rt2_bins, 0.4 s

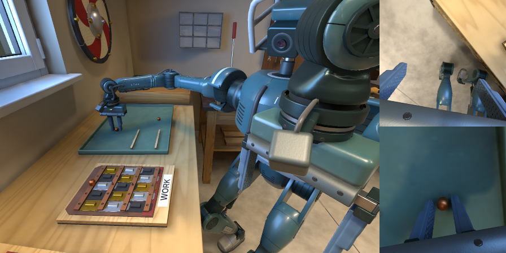R 431 -551 23, 0 0 -100, 80 -60 -1, 27. L 415 243 250, 0 0 -100, 0 -100 0, 110. Base. Camera 613 307 455, -52 -72 -46, -82 58 2

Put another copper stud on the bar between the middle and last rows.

0 128 128 128 128 128 128 255 128 128 128 128 128 128 0 128 128 128
